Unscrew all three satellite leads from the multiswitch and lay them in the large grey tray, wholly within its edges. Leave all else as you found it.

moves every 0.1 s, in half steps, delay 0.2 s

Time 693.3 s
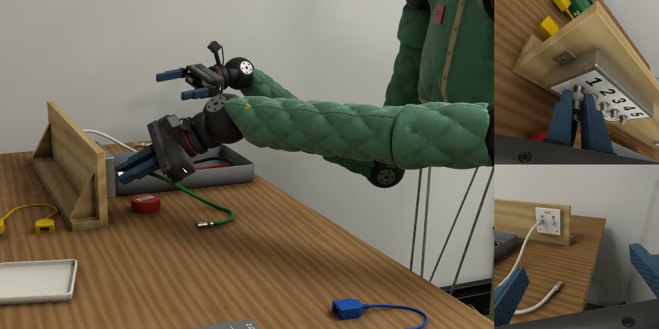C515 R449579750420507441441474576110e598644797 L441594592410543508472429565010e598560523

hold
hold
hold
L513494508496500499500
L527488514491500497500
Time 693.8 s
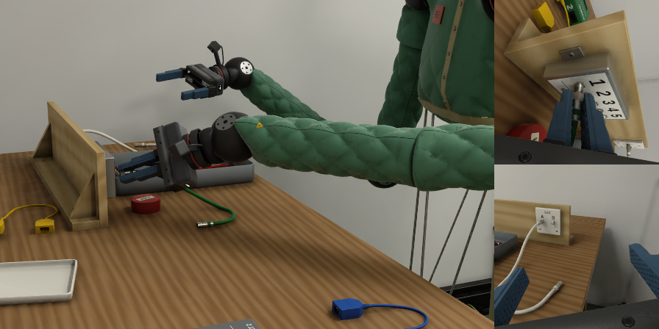C515 R450579750420507440441474576110e598644796 L442594593407535515478418553010e603566523

L531474515474500490500
L526458512459500483500
L524444510447500476500
L526438512443500475500
L527424514441500475500
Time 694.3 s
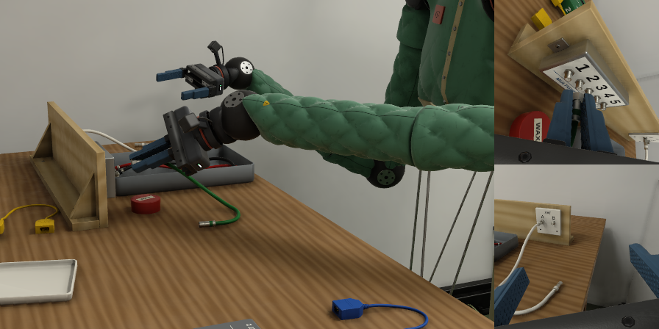C515 R450579749420507441441474576110e598644796 L449586595412547504470438572010e600555520

L523412516445500475500e435432509
L518398521454500479500e433432513
L514394524463498484500
L508396533471498486500
L499398543474494488500
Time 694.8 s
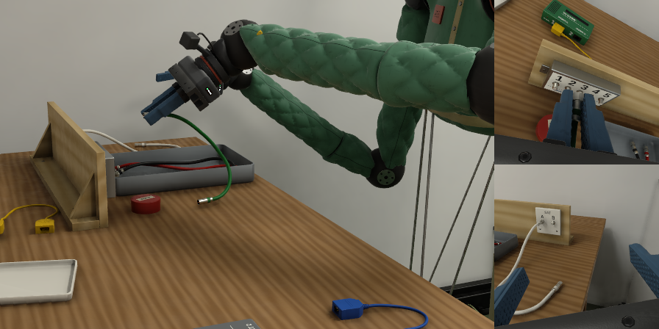C515 R450579749420507440441474576110e598644796 L454564599422559480462481591010e586537522

L486418561480488491500
L475438579485480492500
L464468591491476495500
L459490596496474499500
L459502594498472500500e385506604
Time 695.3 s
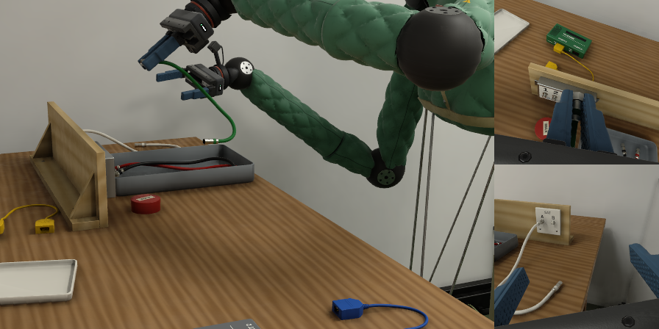C515 R449579750420507441441474576110e598644796 L449546615431561461451499587010e561529536

L462504587500474500500e399504602
L471504572500480500500
L480502552500486500500
L492498524500492502500
hold
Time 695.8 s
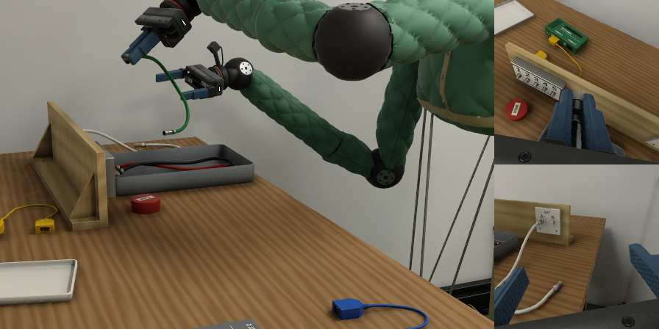C515 R449579750420507440441474576110e598644796 L440548636440560447434501575010e538530558

L504498497
hold
hold
hold
hold
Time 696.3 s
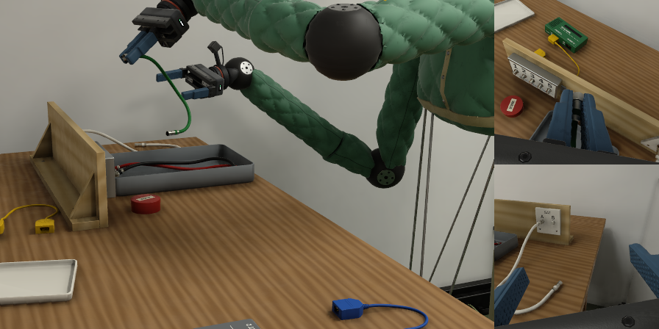C515 R450579750420507440441474576110e598644797 L439548637440560447433500574010e537530560

hold
hold
hold
L502520498502500498500
L502548498
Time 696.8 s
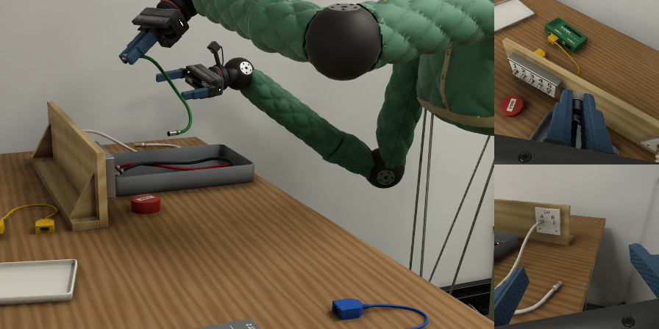C515 R450579750420507440441474576110e598644797 L439548637440560447433500574010e537530559

L500576498
L498594498502500498500
L494604501504500497500
L490604504506500497500
L489608508505500495500
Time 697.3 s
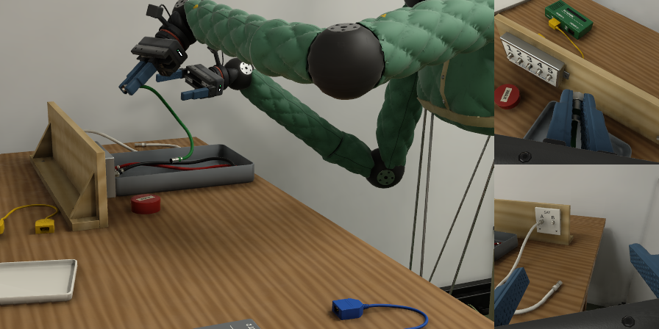C515 R449579750420507440441474576110e598644797 L438569637442562447433500574010e539540560

L486608510505500495500
L486606510505500495500
L487598508
L491586506504502497500e498540523
L494568503504502497500e499528516
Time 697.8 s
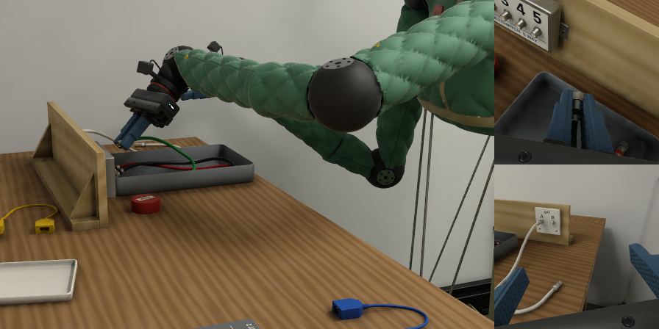C515 R449579750420507440441474576110e598644796 L434597639445567450432500574010e539554565

L498546500
L500528500
L500514500500500500500
hold
hold
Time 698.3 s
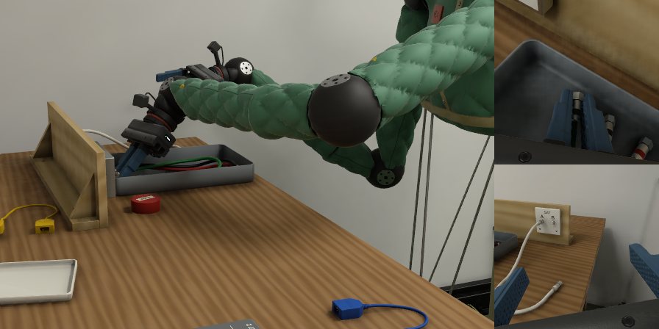C515 R450579750420507440441474576110e598644796 L433609640446568451433500574010e540559567

hold
hold
L502496498
L504494497
hold
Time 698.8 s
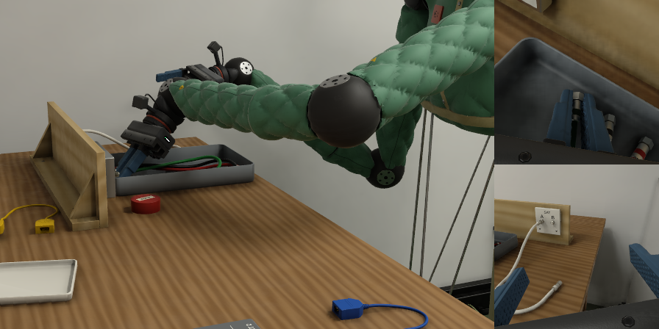C515 R450579750420507440441474576110e598644796 L433609640446568451433500574010e540559567

L502496498
hold
hold
L502496498500500500512
hold
